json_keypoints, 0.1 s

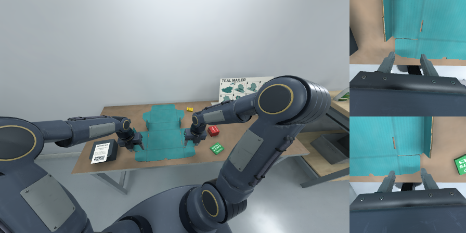R 350 -243 86, 3 11 -99, -25 -96 -11, 60. L 429 64 86, -3 -11 -99, -25 -96 12, 60. Base. Head -20 46. Camera 46 -28 699, 65 -24 -73, -34 -94 0
{"right": {"points": [346.2, -256.2, 205.5, 360.1, -205.1, 90.7, 340.2, -281.8, 81.8]}, "left": {"points": [432.9, 77.4, 205.1, 419.6, 25.3, 90.6, 439.3, 102.5, 81.3]}, "base": [0.0, 0.0, 0.000], "head": [-0.350, 0.811]}

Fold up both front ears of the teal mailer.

{"right": {"points": [337.8, -258.4, 162.3, 350.1, -212.4, 45.2, 330.2, -289.4, 39.9]}, "left": {"points": [426.6, 82.0, 163.1, 414.3, 36.0, 45.8, 434.1, 113.6, 40.8]}, "base": [0.1, 0.0, 0.000]}
